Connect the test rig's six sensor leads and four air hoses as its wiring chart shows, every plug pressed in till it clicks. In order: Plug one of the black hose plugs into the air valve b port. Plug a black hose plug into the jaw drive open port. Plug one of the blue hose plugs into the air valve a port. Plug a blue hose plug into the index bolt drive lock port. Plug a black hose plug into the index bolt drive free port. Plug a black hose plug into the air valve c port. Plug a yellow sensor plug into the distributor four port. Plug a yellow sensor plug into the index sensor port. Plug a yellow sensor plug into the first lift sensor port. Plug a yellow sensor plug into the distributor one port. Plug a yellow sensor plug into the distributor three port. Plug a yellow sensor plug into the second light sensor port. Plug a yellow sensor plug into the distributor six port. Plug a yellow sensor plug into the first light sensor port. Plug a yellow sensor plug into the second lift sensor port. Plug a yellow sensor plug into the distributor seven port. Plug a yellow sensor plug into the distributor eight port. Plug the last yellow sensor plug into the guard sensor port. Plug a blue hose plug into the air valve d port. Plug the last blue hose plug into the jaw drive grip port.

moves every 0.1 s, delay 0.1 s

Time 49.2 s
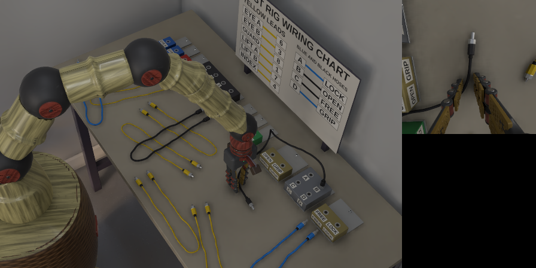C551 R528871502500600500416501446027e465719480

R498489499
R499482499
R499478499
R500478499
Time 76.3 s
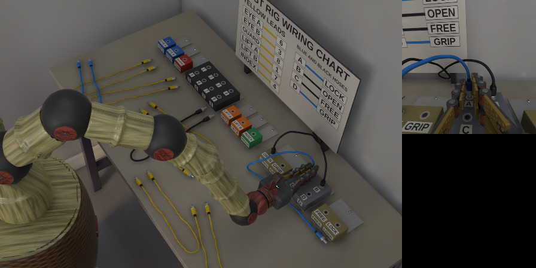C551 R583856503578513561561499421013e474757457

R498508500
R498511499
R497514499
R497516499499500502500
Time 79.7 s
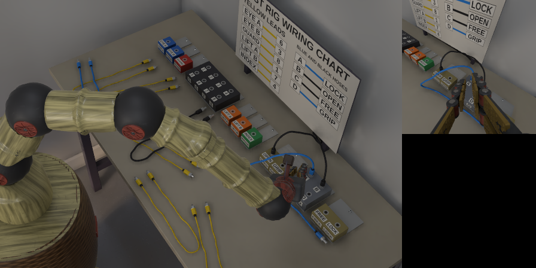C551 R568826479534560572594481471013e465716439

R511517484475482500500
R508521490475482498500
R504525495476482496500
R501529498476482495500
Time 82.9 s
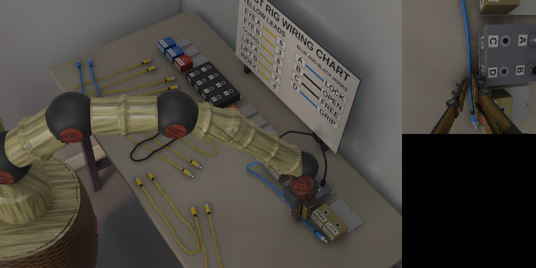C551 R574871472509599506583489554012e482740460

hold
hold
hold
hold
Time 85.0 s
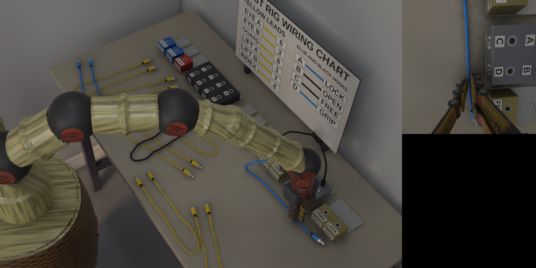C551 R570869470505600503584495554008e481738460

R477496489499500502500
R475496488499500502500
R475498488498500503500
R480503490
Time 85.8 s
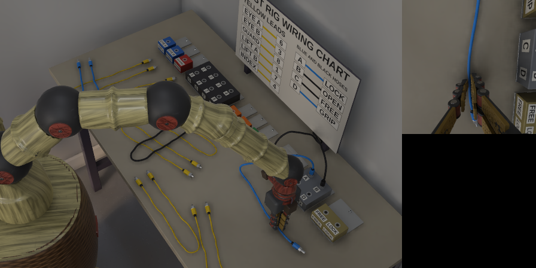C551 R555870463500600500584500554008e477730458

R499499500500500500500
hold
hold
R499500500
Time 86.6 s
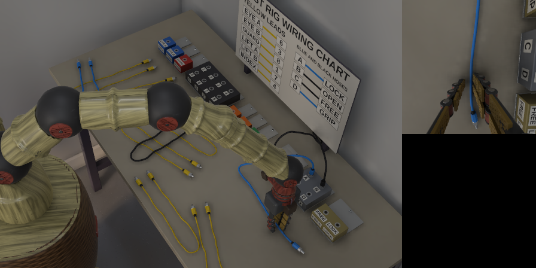C551 R555871463500600500584500554027e477731458

R499489500
R499482500
R498477500
R498478499
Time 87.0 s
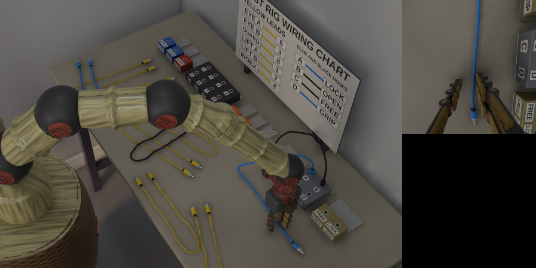C551 R556867463500600500584500555033e476728458

R499481499
R499486500
R500490500
hold
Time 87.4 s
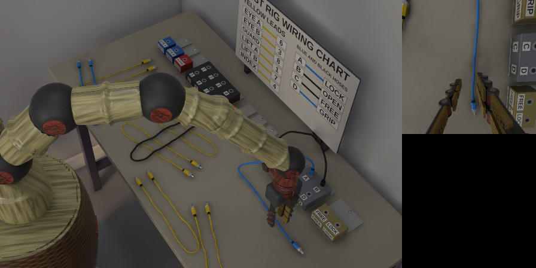C551 R555860463500600500584500554033e474723457

R499498499
hold
hold
R506499490498499498500
R515501480496497497500
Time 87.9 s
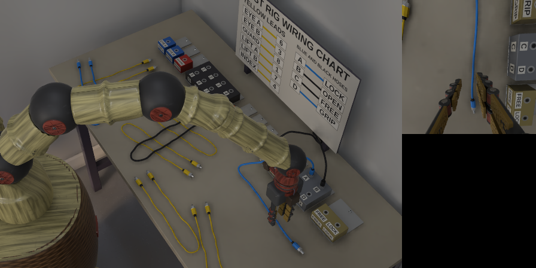C551 R556859463500600500584500554033e474723457

R521503472494495496500
R523503471494494495500
R519502476495495496500
R513499483496497497500
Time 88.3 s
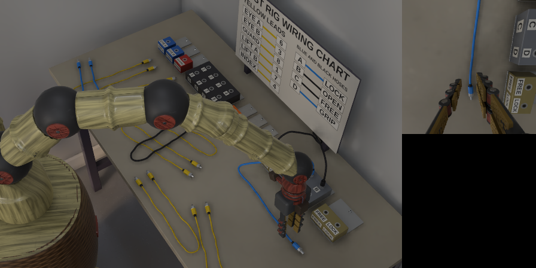C551 R564861453505600493580500560033e476727455

R505499491
R501498497
hold
R499498500
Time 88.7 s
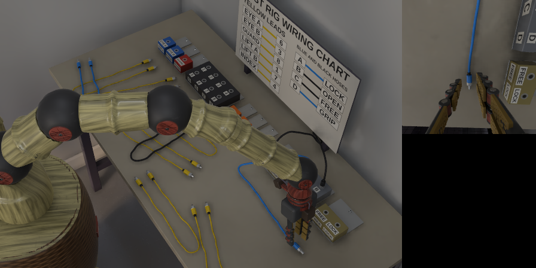C551 R567861449508599490579500562033e477729453

R499499500
R499503500
R499508500
R499512500500501499500
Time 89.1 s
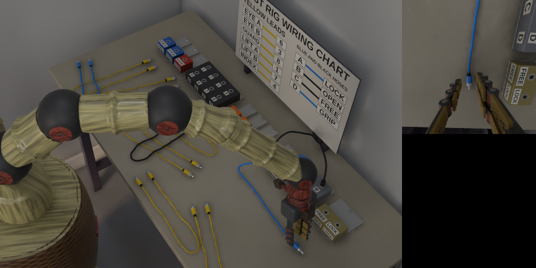C551 R567862449508599490579500562033e477729453

R499514501
R499512501
R499509500
R499506499
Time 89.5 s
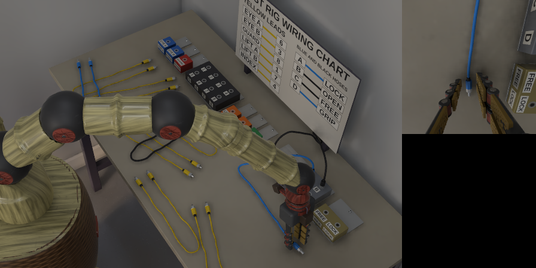C551 R567869449508599489579500561033e479733454

R498504499
R499501500
hold
hold
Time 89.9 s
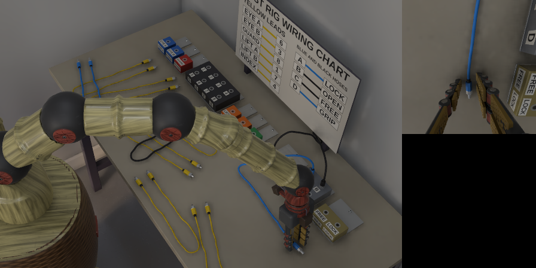C551 R567870449509599490579499561033e479735454

R498501499500500500468
hold
hold
hold
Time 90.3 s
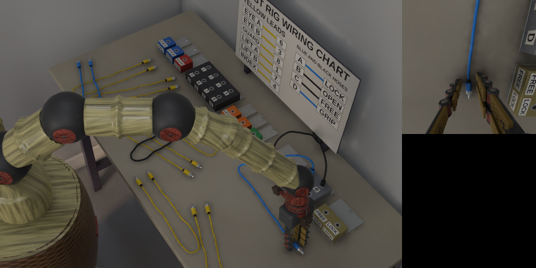C551 R567870449509599490579499561033e479735453

hold
hold
R497500499
Re502512502
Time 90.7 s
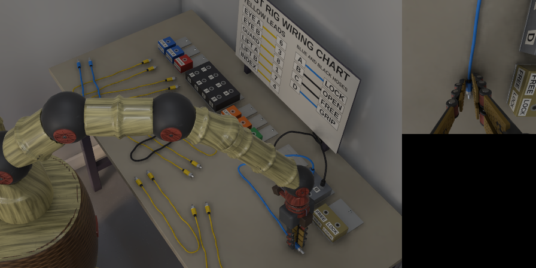C551 R568870449509599490579499561014e479735453

hold
hold
hold
R498495500
R498490500
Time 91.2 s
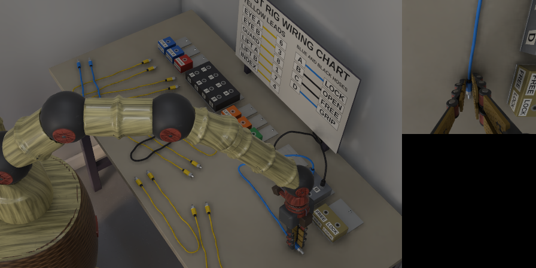C551 R567870449509599490579499561013e479735453

R500485500
R499483500
R499483499
R499486499
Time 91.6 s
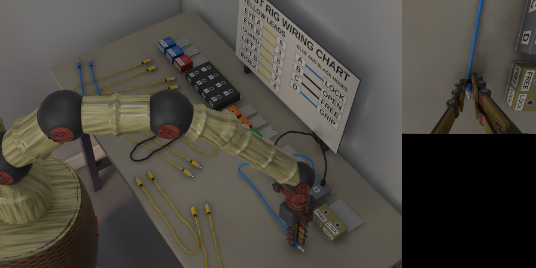C551 R567866449509599490579499561013e478732454

R499492500
hold
hold
hold
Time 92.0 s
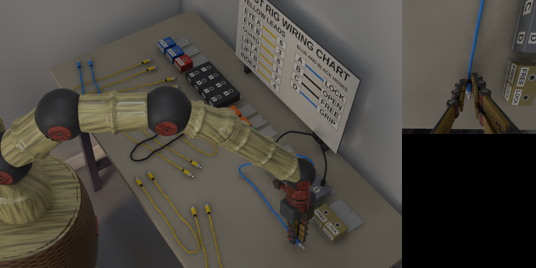C551 R567863449509599490579500561013e477730453

R500489499503503501500
R500480499507507503500
R501473497512512505500
R501472497516515506500
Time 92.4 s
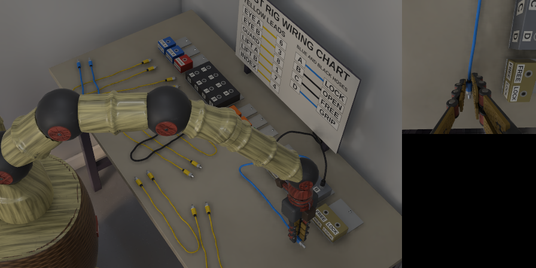C551 R568859449506600494582498557013e477728452

R502473497519517506500
R503474497521519505500
R503477498522520504500
R504478498522519502500
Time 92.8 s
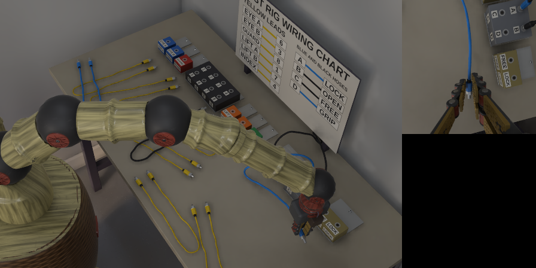C551 R569848448500598518594493534013e477727443

R506480499522519501500
R508481499522520500500
R510485501522520498500
R511487502522520497500
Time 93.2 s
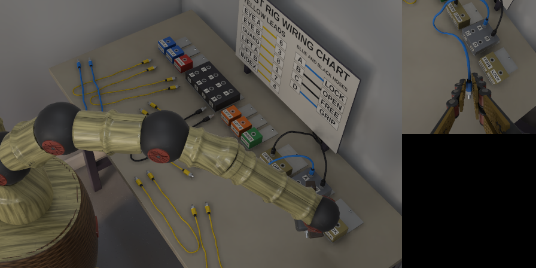C551 R572841447508588547599489504013e476727432

R512490503522519496500
R512491503521519494500
R513493504521520493500
R514494504520521492500
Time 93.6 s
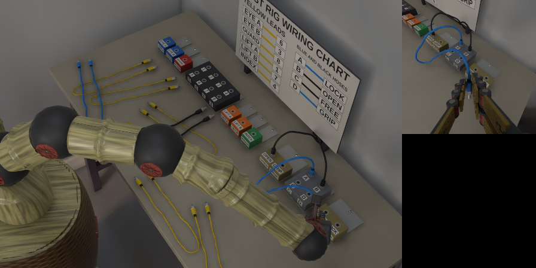C551 R578837448528570566595487473013e473728425

R515496506520520491500
R516498507519520491500
R517501509519520490500
R518505510518520490500
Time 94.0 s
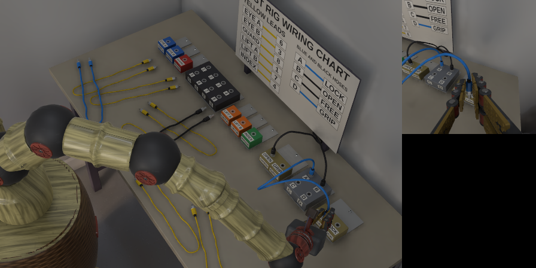C551 R585835450555545570582489443013e471733423

R517510511515519491500
R517514512513517491500
R514519512510514493500
R511524511507511495500
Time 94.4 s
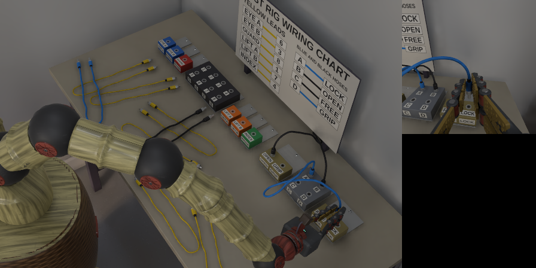C551 R593839454577521560563494422013e473744428

R507523507504507497500
R502521504
R499514502
R498509501
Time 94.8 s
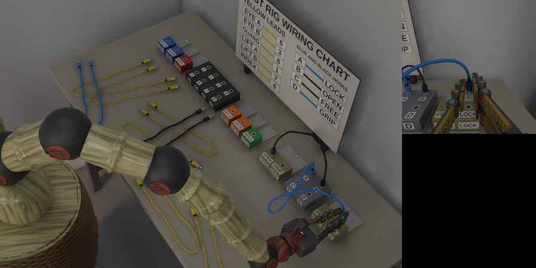C551 R597849457583513553554497416013e476756432

R499504501
hold
hold
R498498501
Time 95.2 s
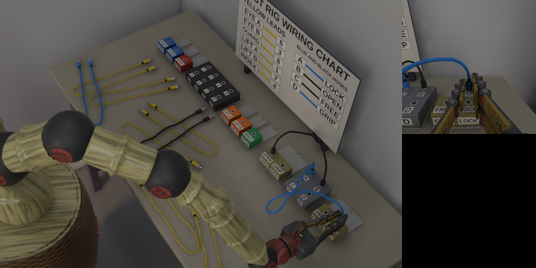C551 R597852457584513553554497416013e476759432

hold
hold
hold
R499498502
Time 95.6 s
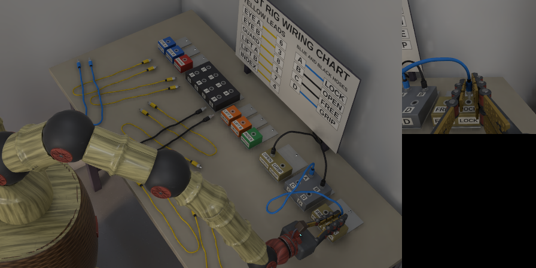C551 R597852457584513553554497416013e476758432

hold
hold
hold
hold
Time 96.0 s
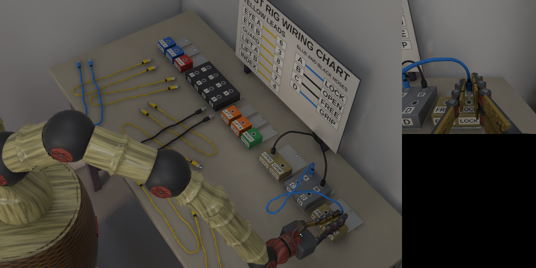C551 R597852458584513553554497416013e476759432

hold
R498501501
R498505501
R498506501501500499500
R499504501
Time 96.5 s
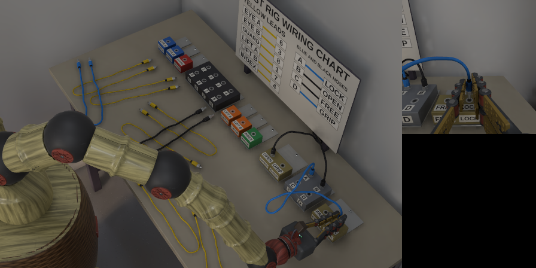C551 R597854458583513553554497416013e476760432

R499502500500500500500
R499502500
R498502500
R498504501
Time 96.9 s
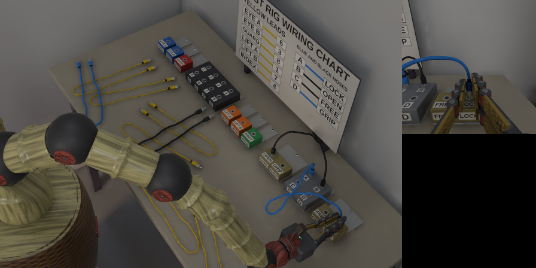C551 R597856458583512554554497416013e477762432

R498508500
R497511500
R497514499
R496515499
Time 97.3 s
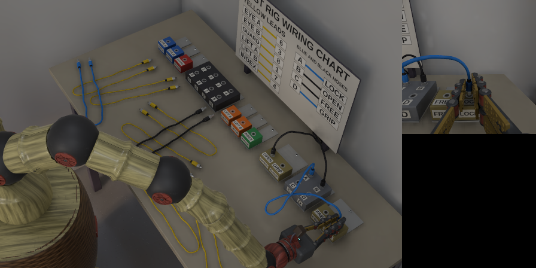C551 R597857458583511554555497416013e477765432

R497515499
R497512500e498509501
R497503500e496501502
R498497501
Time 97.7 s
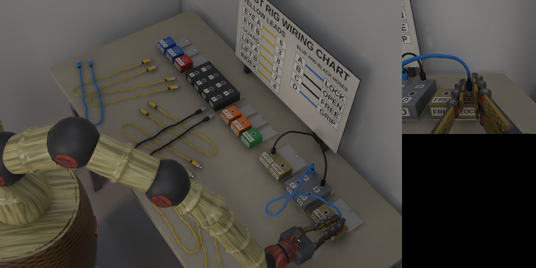C551 R597859458583510554555497416013e477768432

R498496501
hold
hold
hold
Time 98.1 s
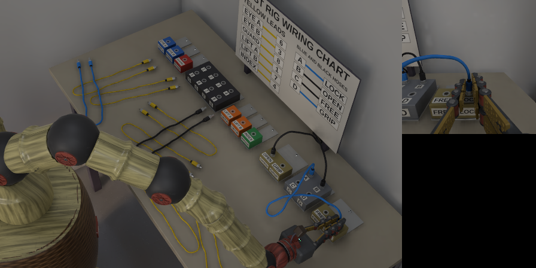C551 R597859458584513553554497416013e476766432

hold
hold
R497496500500500500512
hold
hold
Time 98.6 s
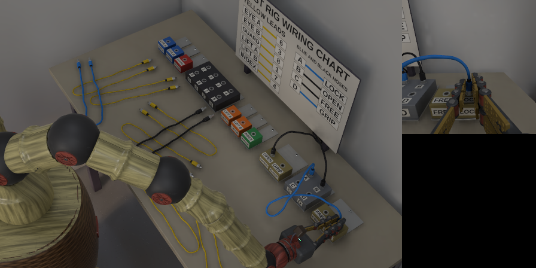C551 R597859458584513553554497416013e476765432

hold
hold
R500499501
R498498499
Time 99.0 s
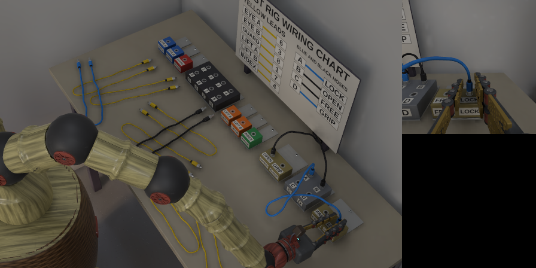C551 R596858458584513553554497416025e476765432

R488495493
R477488487
R470473482498499500500
R469458481495497501500
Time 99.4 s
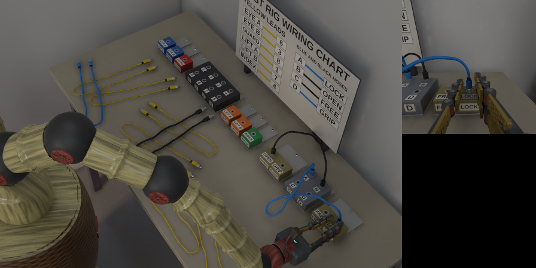C551 R592857455584513553554497416025e474761430

R469448484492495501500
R468447494490493502508
R465455512488489502500
R463465530486484502500
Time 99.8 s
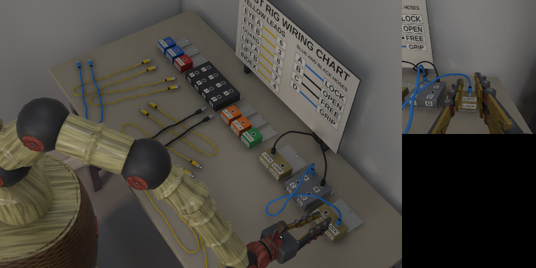C551 R579838448581520556558489419025e465737426

R463477541485481502500
R466484545484480502500
R468490546484478501500
R471492545483477501500
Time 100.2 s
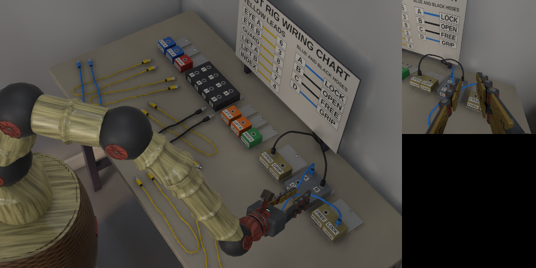C551 R564828463565536567576476439033e457719432

R473495544483476500500
R475496543483476500500
R475497541484475499500
R477498540484475498500
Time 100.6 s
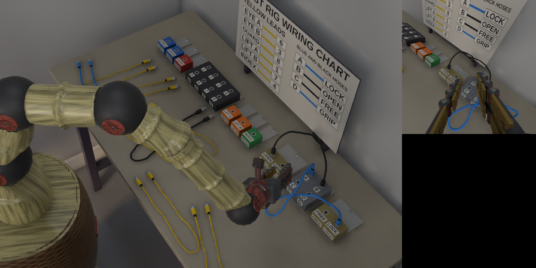C551 R553826482541553574590466474033e455710440

R477499539484475497500
R478499539485474497500
R478500537485474496500
R478501536486475495500
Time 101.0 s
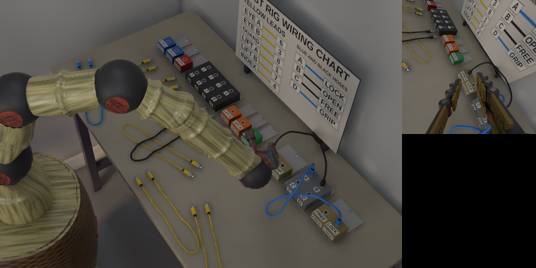C551 R544826498517569570591461516033e455706450

R479500535486475494500
R479500535487474494500
R479501535487474493500
R478503534488475493500
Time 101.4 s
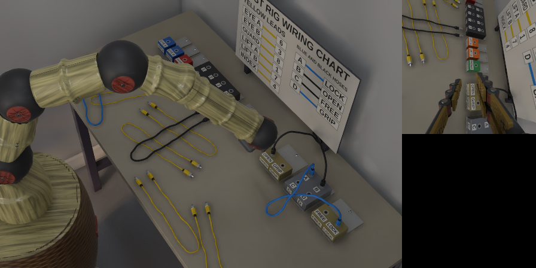C551 R536827514499582557574462556033e455703462

R478503533489475492500
R478503533489474492500
R478504533490474491500
R478505534491474491500
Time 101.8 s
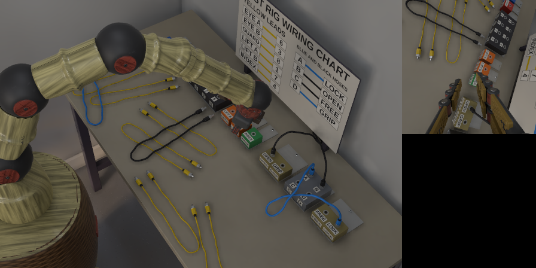C551 R527829529490591540543468584033e453703475

R477507534491475491500
R477509534492475490500
R476512534493475490500
R476514534493475490500
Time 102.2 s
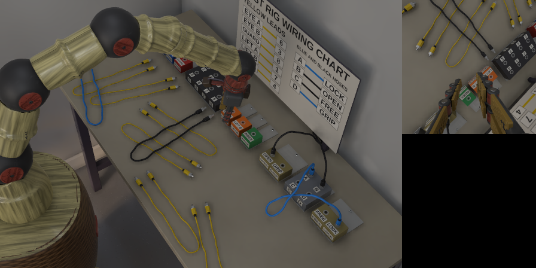C551 R518833544491597523504477597033e448703487

R476518535493475490500
R476522536495476490500
R477527535496477490500
R479530531496479491500
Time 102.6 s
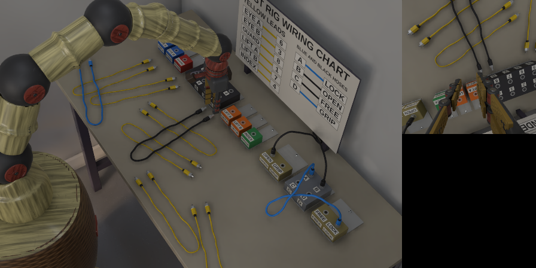C551 R508841560499599511465489593033e443707500

R485534521497484493500
R491534510499489495500
R496527502500494496500
R499517499500497497500
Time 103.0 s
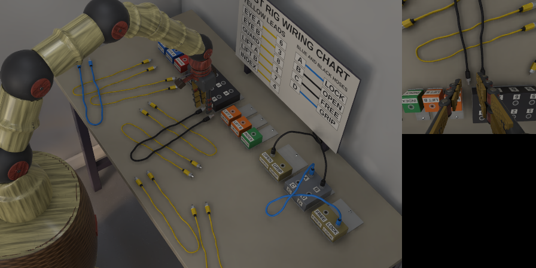C551 R502856570507600507443499582033e441715510

R499508498
hold
hold
hold
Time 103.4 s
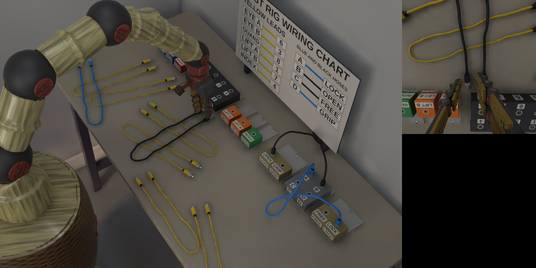C551 R502861570510599507440500580033e441718512

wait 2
R500498497
hold
R500498497
hold
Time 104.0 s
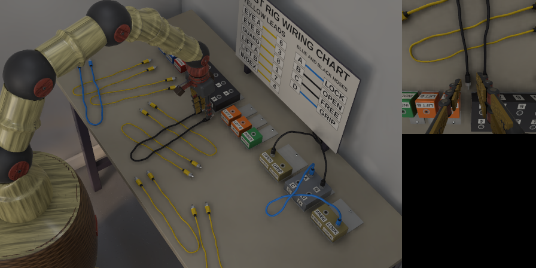C551 R502861570510599507441500580033e442718512

hold
hold
R499503499
R500509498501500500500
R500514497
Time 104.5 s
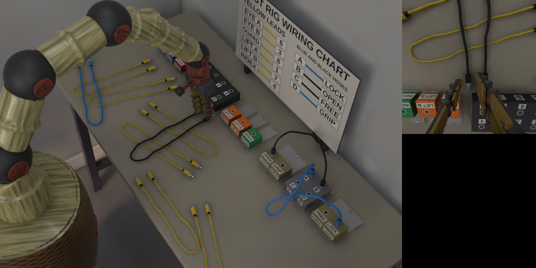C551 R502862569510599507441500580033e442719512

R500514498501499499500
R500512499
R499509499
R499507499
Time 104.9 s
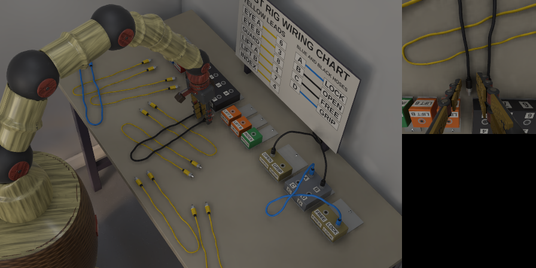C551 R503868569510599508440500580033e443723513

R499504499
hold
R500503499500501500467
hold
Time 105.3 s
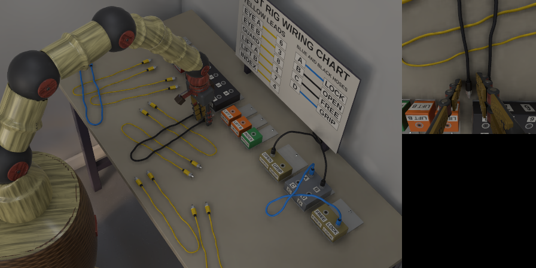C551 R502870569510599508440499580033e444724513

R500502498500500499500
hold
hold
hold
